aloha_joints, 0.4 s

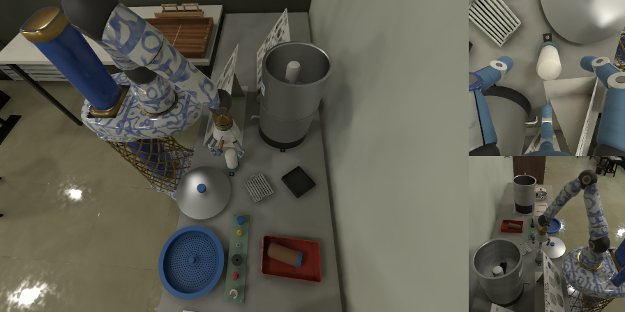R joints 68 34 46 131 -50 32 -126, 366 -162 895, 3 -1 -100, -80 60 -3, 102, tips 0 -59 146, 51 29 147, -51 29 147. Torso joints 579. Camera 478 -576 1593, -11 48 -87, 99 10 -7
[1.186, 0.594, 0.801, 2.289, -0.866, 0.554, -2.199, 0.72, 0.000, -0.059, 0.146, 0.051, 0.029, 0.147, -0.051, 0.029, 0.147, 0.579]

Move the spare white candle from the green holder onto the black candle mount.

[1.159, 0.622, 0.780, 2.276, -0.879, 0.565, -2.183, 0.72, 0.000, -0.059, 0.146, 0.051, 0.030, 0.147, -0.051, 0.029, 0.147, 0.579]
